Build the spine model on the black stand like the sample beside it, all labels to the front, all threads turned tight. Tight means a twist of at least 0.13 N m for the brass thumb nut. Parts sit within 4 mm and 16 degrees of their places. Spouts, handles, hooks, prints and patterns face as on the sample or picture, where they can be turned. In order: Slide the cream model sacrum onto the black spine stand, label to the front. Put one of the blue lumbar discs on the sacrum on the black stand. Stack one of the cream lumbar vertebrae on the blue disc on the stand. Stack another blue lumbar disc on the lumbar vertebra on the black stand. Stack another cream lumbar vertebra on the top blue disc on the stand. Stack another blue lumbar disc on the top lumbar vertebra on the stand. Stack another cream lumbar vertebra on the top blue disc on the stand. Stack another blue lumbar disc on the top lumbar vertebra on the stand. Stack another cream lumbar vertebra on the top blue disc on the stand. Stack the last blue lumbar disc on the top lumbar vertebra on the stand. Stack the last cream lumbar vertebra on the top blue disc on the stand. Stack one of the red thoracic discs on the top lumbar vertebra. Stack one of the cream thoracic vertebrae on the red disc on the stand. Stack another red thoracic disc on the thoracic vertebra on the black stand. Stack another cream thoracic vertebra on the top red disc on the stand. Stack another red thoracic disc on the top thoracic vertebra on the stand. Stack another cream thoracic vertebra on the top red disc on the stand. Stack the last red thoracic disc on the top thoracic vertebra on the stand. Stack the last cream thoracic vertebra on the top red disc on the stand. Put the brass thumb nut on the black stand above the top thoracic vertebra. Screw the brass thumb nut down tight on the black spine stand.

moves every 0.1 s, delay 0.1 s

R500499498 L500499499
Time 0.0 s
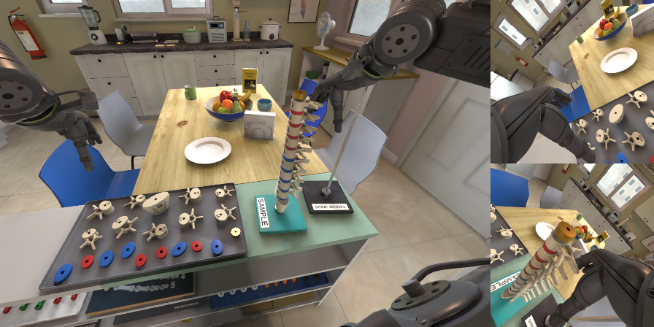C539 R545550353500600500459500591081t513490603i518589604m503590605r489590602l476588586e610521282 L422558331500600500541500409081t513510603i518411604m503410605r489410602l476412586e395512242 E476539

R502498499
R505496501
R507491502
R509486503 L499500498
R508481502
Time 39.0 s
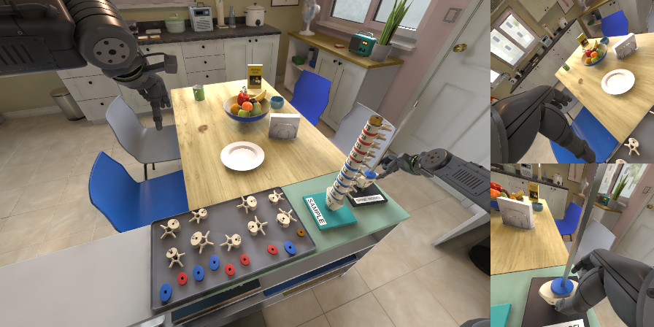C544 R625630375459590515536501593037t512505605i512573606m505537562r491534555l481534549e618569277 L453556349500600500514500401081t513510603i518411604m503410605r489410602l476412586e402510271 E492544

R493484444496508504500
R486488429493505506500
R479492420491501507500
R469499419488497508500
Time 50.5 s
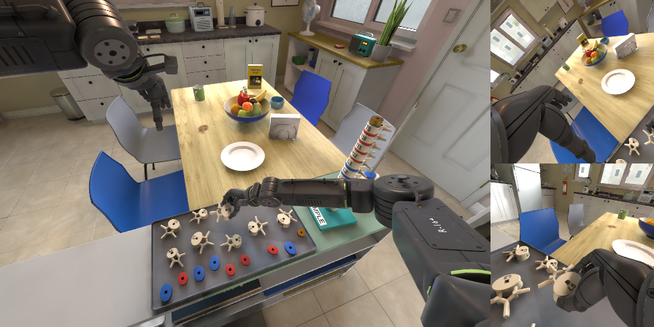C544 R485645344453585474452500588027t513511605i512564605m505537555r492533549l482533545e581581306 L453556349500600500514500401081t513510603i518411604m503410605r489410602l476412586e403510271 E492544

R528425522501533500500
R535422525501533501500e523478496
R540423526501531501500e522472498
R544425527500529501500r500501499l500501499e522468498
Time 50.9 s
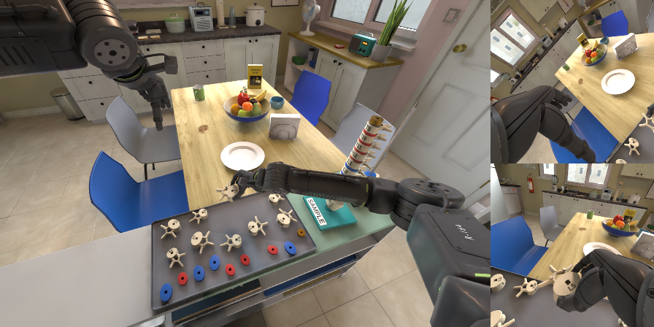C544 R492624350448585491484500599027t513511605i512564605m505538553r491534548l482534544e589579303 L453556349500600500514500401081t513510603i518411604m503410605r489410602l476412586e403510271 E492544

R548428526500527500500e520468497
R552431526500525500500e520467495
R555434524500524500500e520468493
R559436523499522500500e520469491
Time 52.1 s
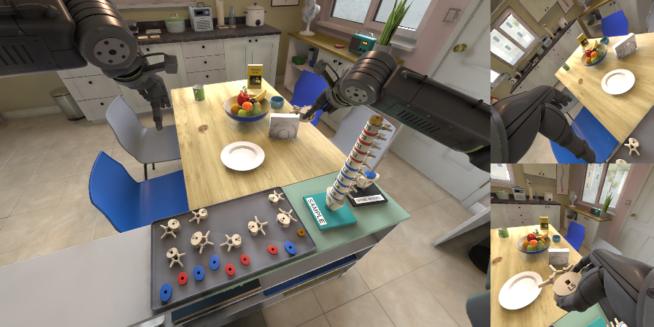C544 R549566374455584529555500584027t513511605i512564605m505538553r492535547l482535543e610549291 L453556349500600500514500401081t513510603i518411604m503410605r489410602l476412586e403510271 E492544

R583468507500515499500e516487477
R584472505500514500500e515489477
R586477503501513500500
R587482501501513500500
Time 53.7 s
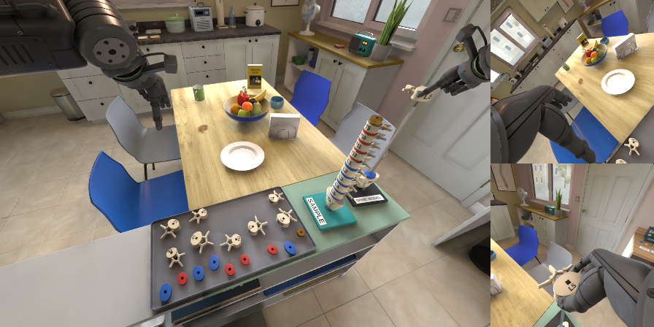C544 R623555379468584544581500558027t512512604i512565605m505538553r492536547l482535543e621547275 L453556349500600500514500401081t513510603i518411604m503410605r489410602l476412586e402510271 E492544

hold
hold
hold
R498498498
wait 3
R499500498501498501500
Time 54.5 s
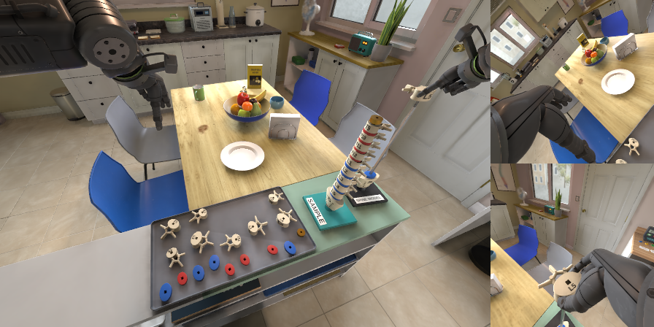C544 R623555379468584544581500558027t512512604i512565605m505538553r492536547l482535543e621547275 L453556349500600500514500401081t513510603i518411604m503410605r489410602l476412586e402510271 E492544

R499503498502496502500
R499506498
R498508499
R498510499
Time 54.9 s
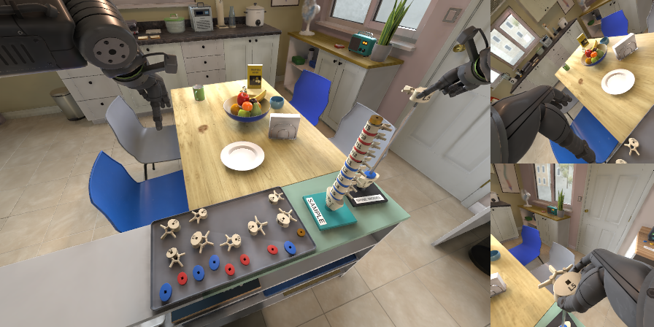C544 R623556378466583544580501561027t512512604i512565605m505538553r492536547l482535543e621548274 L453556349500600500514500401081t513510603i518411604m503410605r489410602l476412586e402510271 E492544

R498512499500499500500
R499514498
R499517498
R499524498
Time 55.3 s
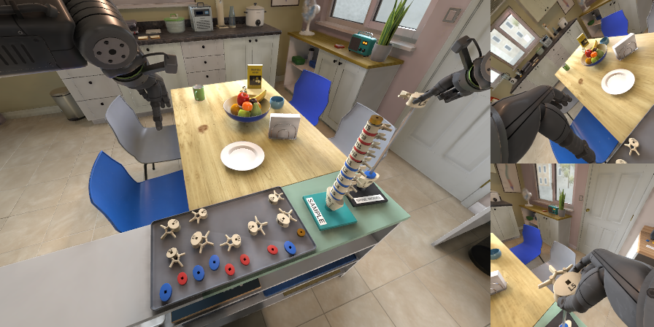C544 R623560379465583544579501561027t512512604i512565605m505538553r492536547l482535543e622549272 L453556349500600500514500401081t513510603i518411604m503410605r489410602l476412586e402510271 E492544

R499531499
R499544499
R499556499
R499565499
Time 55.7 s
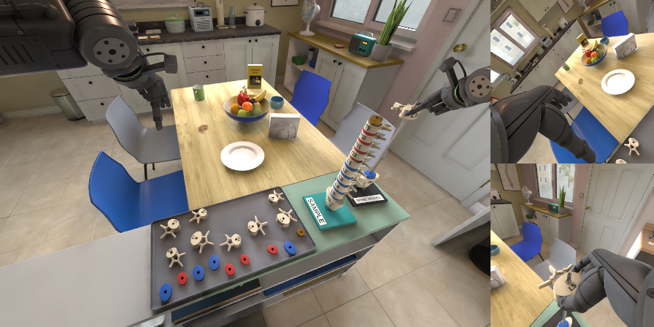C544 R623571379465583544579501561027t511512604i512565605m505538553r492536547l482535543e623551271 L453556349500600500514500401081t513510603i518411604m503410605r489410602l476412586e402510272 E492544

R499570498e502509496
R499572498t502519497e501508500
R499572498
R499572498
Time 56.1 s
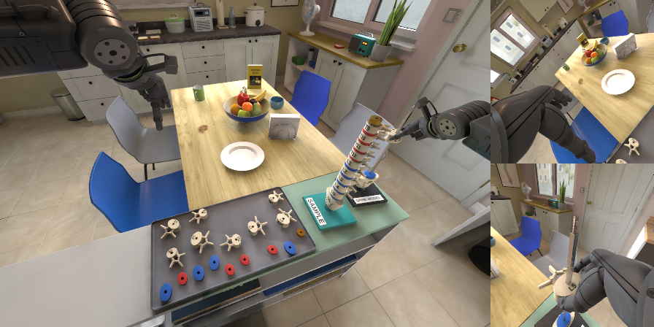C544 R623594379465583544579501561027t511512604i512565605m505538553r492536547l482535543e624554269 L453556349500600500514500401081t513510603i518411604m503410605r489410602l476412586e402510272 E492544

R499571498
R499568498
R499562498
R499551498
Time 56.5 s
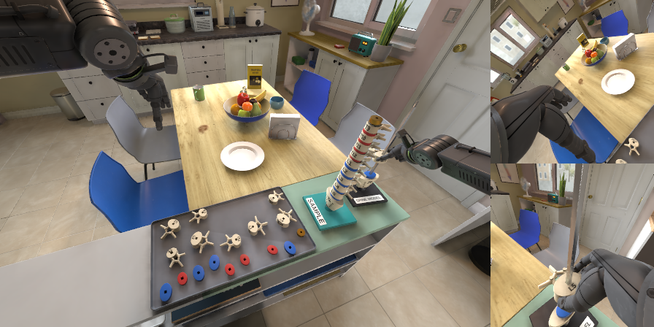C544 R623616379465583544579501561027t512511604i512564605m505538553r492536547l482535543e622558271 L453556349500600500514500401081t513510603i518411604m503410605r489410602l476412586e402510272 E492544

R499540498
R498529499
R499521499t502515498i502486498
R499513499t501505500i501495500
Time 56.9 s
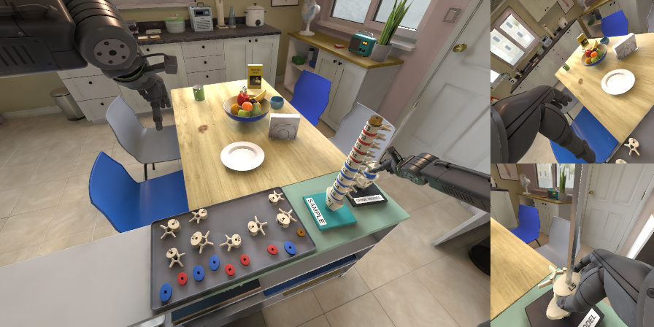C544 R623629378465583544579501562027t512512604i512565605m505538553r492536547l482535543e620563275 L453556349500600500514500401081t513510603i518411604m503410605r489410602l476412586e402510271 E492544

Rt500499500i500501500
R499502499t500499500
Rt500498500i500502500
Rt500498500i500502500
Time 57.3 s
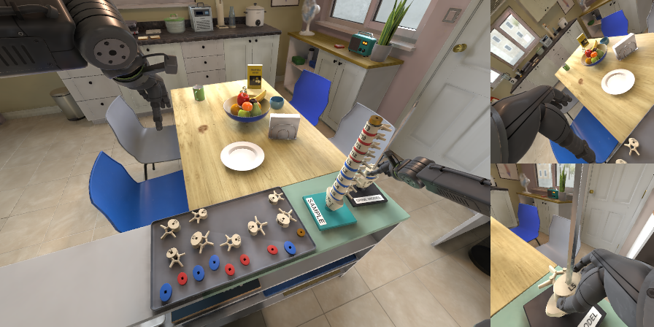C544 R623632379465583544579501561030t512510604i512567605m505538553r492536547l482535543e619564276 L453556349500600500514500401081t513510603i518411604m503410605r489410602l476412586e402510271 E492544

Rt500496500i500504500
Rt500497500m500500501r500499501l500499501
Rt500499500m500499505r500498503l500500502
R499497498t501501500m500500505r500499505l500499503
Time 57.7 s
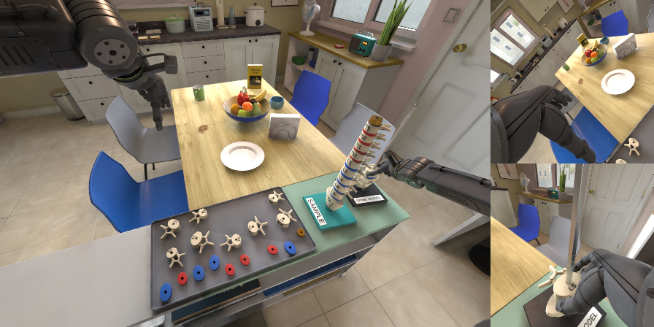C544 R623632379465583544579501561035t512506604i512570605m505538553r492535548l482535543e619564276 L453556349500600500514500401081t513510603i518411604m503410605r489410602l476412586e402510272 E492544

R500488497501499499500m500500505r500499504l501498503
R501479494501496499500t501503500i500498500m500500506r500500506l501498505
R501476487500492499500t500504500i500496500m500499504r500500504
R501478479499487499500t501510500i501490500m500500501r500500501l500500501
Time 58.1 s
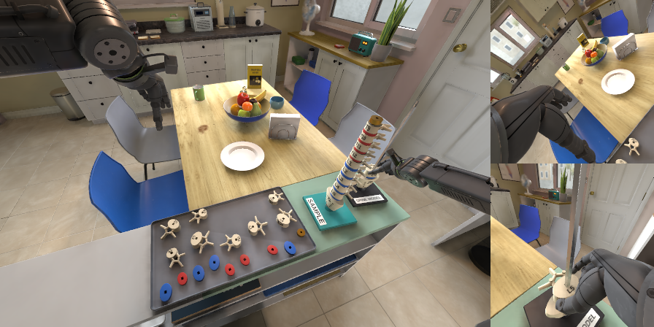C544 R623629378465583543578500563033t512508604i512570605m505537561r492534554l482533548e620563275 L453556349500600500514500401081t513510603i518411604m503410605r489410602l476412586e402510271 E492544

R501483472498484498500t500502500i500498500m500500501r500500501l500500501
R501486467497482498500t500499500i500502500
R495490453494478496500
R486495438491473494500
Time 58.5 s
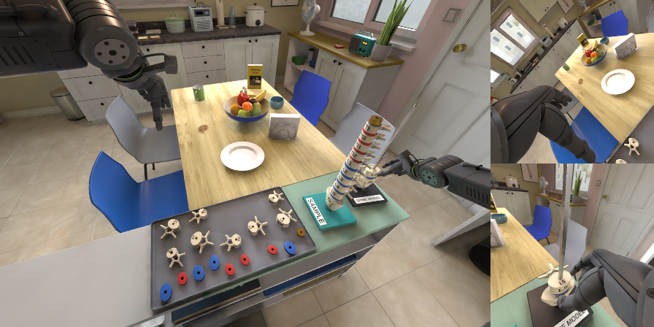C544 R624624369460585535566500575028t513512605i513567605m505537562r492534555l482533550e624559267 L453556349500600500514500401081t513510603i518411604m503410605r489410602l476412586e402510272 E492544

R474501427488470490500
R463506423486469488500
R452509426487470487500e507488460
R444511430488471487500e505491466
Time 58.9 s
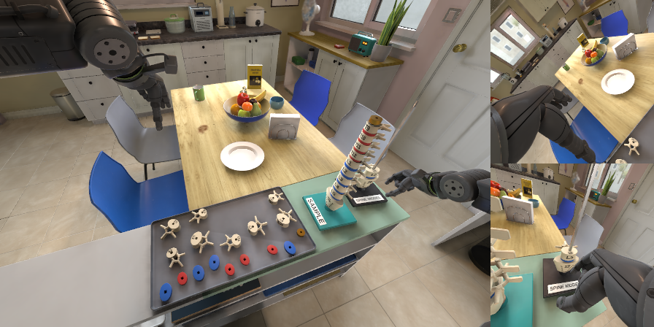C544 R616624347462592512541504591029t513510605i513568605m505537562r492534556l482533550e628554253 L453556349500600500514500401081t513510603i518411604m503410605r489410602l476412586e402510272 E492544

R436512436491471488500
R431512442494470491500
R427513447497470495500
R423513452498470498500
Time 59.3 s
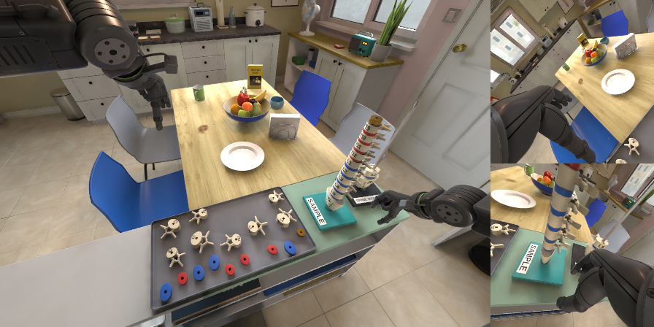C544 R598628327474596494512509599029t513510605i513568605m505537562r492534556l482533550e629551244 L453556349500600500514500401081t513510603i518411604m503410605r489410602l476412586e403510272 E492544

R420512456499470501500
R417511461500470502500
R416511465500471503500
R414511469500471504500
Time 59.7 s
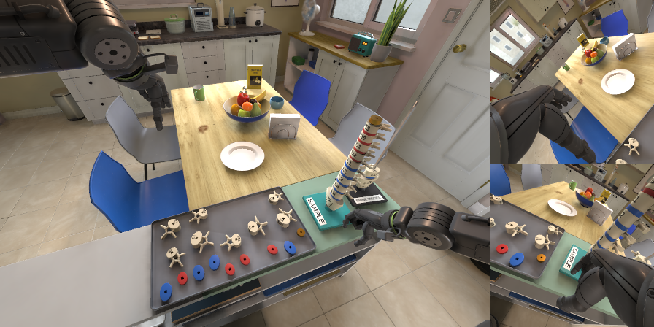C544 R574632314478596486480510597029t513510605i513568605m505537562r492534556l482533550e629551245 L453556349500600500514500401081t513510603i518411604m503410605r489410602l476412586e403510272 E492544

R413510472499472506500
R412510475499473507500
R412509478499474507500e478531565
R411508480499474507500
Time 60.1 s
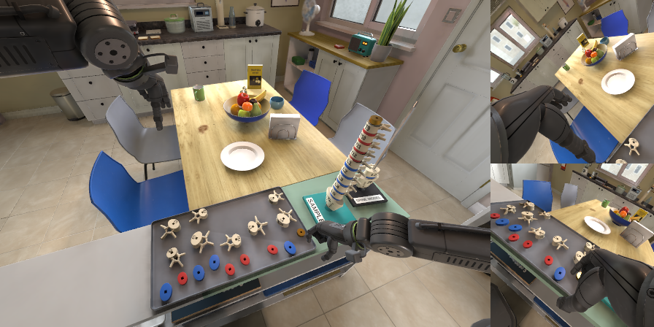C544 R547636305478595478451509587029t513510605i513568605m505537562r492534556l482533550e627558258 L453556349500600500514500401081t513510603i518411604m503410605r489410602l476412586e403510272 E492544

R411508483499475507500
R411508485498476507500
R410507487498477507500
R409507489497478507500e433529567
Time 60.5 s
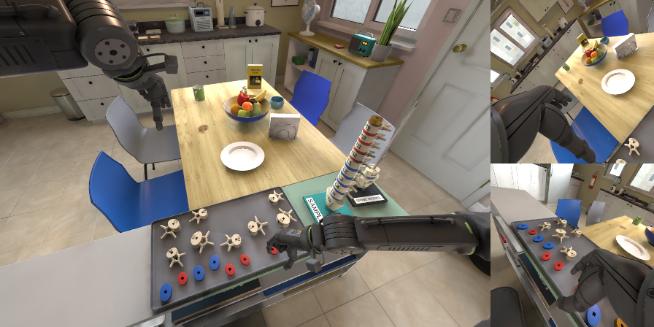C544 R520639300479593470429506570029t513510605i513568605m505537562r492534556l482533550e617568280 L453556349500600500514500401081t513510603i518411604m503410605r489410602l476412586e403510272 E492544

R408507490497479507500e425524563
R408507492497480506500
R408507494498481505500
R409508494499482504500
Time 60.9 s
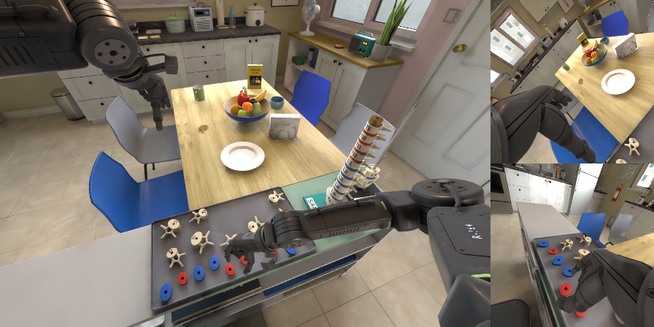C544 R492641297480590462415503552029t513510605i513568605m505537562r492534556l482533550e595577300 L453556349500600500514500401081t513510603i518411604m503410605r489410602l476412586e403510272 E492544

R410508495500483504500
R413508494500485503500e406501523
R421509494500487502500
R433510494501490501500
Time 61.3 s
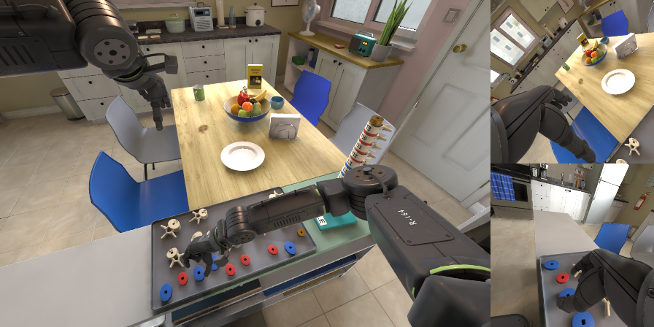C544 R464644295485589458406501535029t513510605i513568605m505537562r492534556l482533550e567579311 L454556349500600500514500401081t513510603i518411604m503410605r489410602l476412586e403510271 E492544

R448511492502493501500
R463511491502496501500
R478509492
R489505495
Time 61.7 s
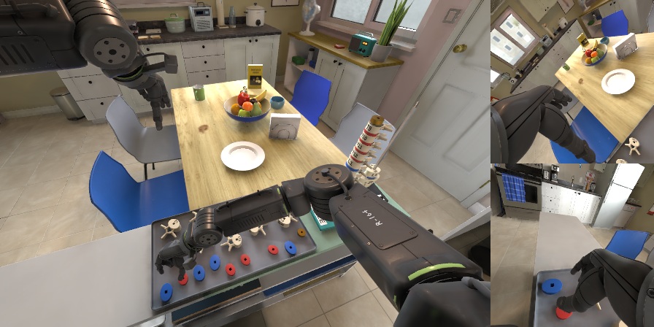C544 R448648293488590457404500527029t513510605i513568605m505537562r492534556l482533550e546580312 L454556349500600500514500401081t513510603i518411604m503410605r489410602l476412586e403510271 E492544

hold
R499500499
hold
hold
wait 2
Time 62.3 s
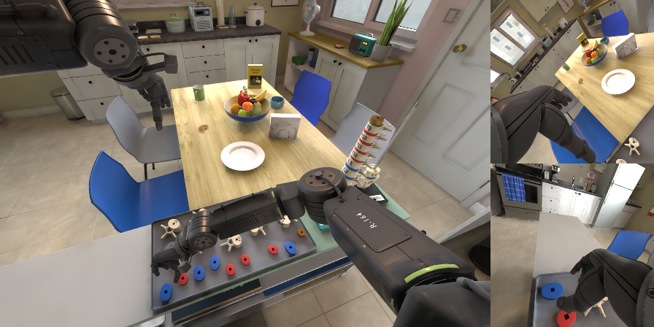C544 R446649292488590458404500527029t513510605i513568605m505537562r492534556l482533550e543582311 L454556349500600500514500401081t513510603i518411604m503410605r489410602l476412586e403510271 E492544

R502500499
R503500499
hold
hold
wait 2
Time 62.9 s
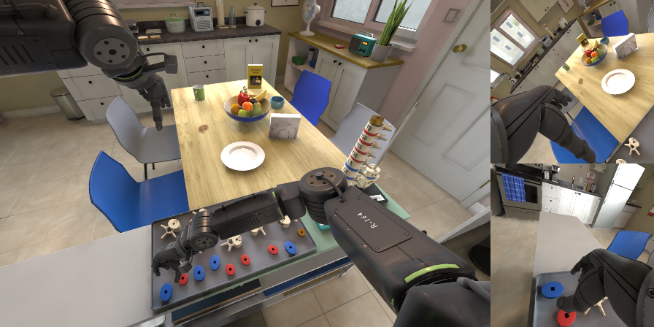C544 R447649292488590458404500527029t513510605i513568605m505537562r492534556l482533550e544582311 L454556349500600500514500401081t513510603i518411604m503410605r489410602l476412586e403510271 E492544

R499507491500501500500
R497515484500503500500
R496523480500504500500
R496526481500504500500e494523487
R498524487e494518489
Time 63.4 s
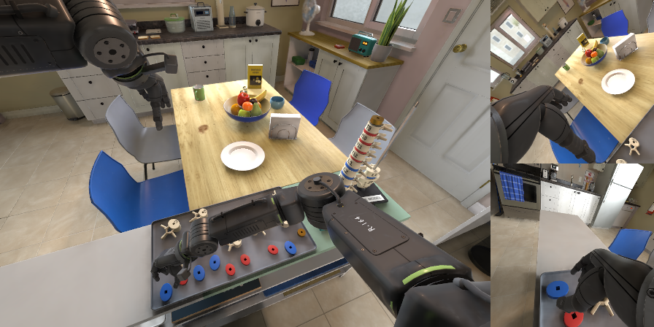C544 R446652289487590458404500529029t513510605i513568605m505537562r492534556l482533550e543586309 L454556349500600500514500401081t513510603i518411604m503410605r489410602l476412586e403510271 E492544

R499520493t500503500i500497500e495512492
R500513497t500505500i500495500e496506496
R501507499t500505500i500495500e498503498
R501503499t500505500i500495500e499501499
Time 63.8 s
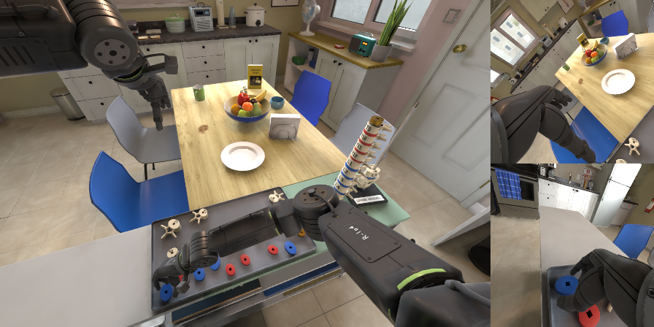C544 R445660286486590458405500531026t513512605i513566605m505537562r492534556l482533550e541591307 L454556349500600500514500401081t513510603i518411604m503410605r489410602l476412586e403510272 E492544

R501501499t500504500i500495500e499500500
Rt500504500i500495500e499500500
Rt499500500i500499500
Rt500505499i501496499m500500499r500500499
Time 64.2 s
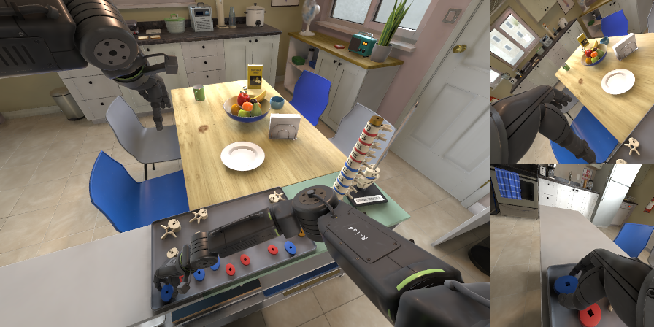C544 R445660286486590458405500531021t513515605i513561606m505537562r492534556l482533550e541591306 L454556349500600500514500401081t513510603i518411604m503410605r489410602l476412586e403510272 E492544

Rt500510498i501491498m500500497r500500497l500500498
Rl501500498
Rm500500497
R501498499500501500500i501491498m500500497r500500498l501501498
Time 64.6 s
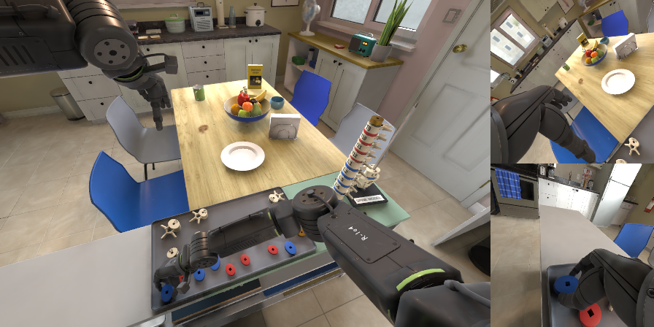C544 R445660286486590458405500531019t513516604i513560605m505537560r492534553l482533548e541591306 L454556349500600500514500401081t513510603i518411604m503410605r489410602l476412586e403510272 E492544

R502490501500502500500r500500498
R506480504500504500500t500508499i501493499m500500497r500500498l500500498
R515468513500507500500t500505499i500496499r500500498l500500498
R527461523500510500500i500496500r500501498
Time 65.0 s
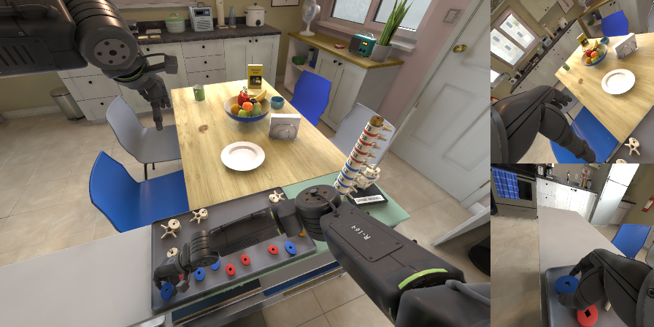C544 R446657287486590458406500533019t513517604i513560605m505537556r492534551l483533546e543591307 L454556349500600500514500401081t513510603i518411604m503410605r489410602l476412586e403510271 E492544

R538454533500512501500r500501499l500501499
R546450540500514501500i501494499m500500501l500501500e557470512
R551447544500514500500t500506499i501493498
R554447545500514500500t500507499i501492498m500501500
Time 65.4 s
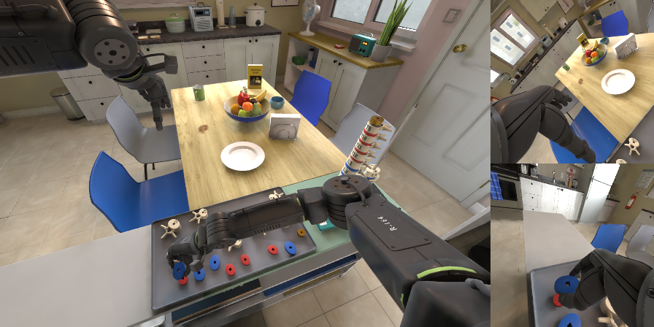C544 R457643297480590461411500546019t513517604i513561605m505537556r492535550l482534545e556586310 L454556349500600500514500401081t513510603i518411604m503410605r489410602l476412586e403510271 E492544

R555447544500513500500t501508499i501492499m500501499r499501499l500500499
R556447544500513500500t501509499i501491499m500500498
R557447543500513500500m500500498r500501498l500501498
R557447542500513500500i501491498m500500498r500501498
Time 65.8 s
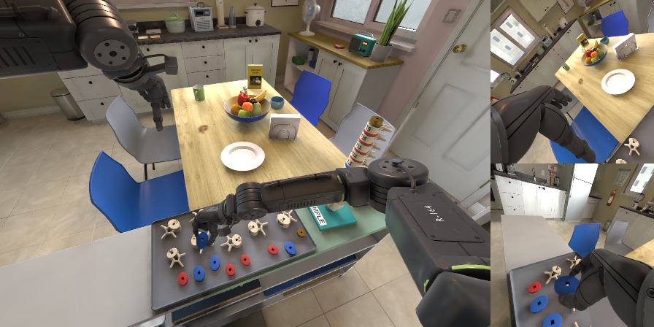C544 R474627312474590465419499558019t513517604i513560605m505537555r491535549l482534544e575574311 L453556349500600500514500401081t513510603i518411604m503410605r489410602l476412586e403510271 E492544

R558447541500513500500e551460482
R558447541499514500500e547460479
R559446540499514500500e545464475
R559446539499514500500
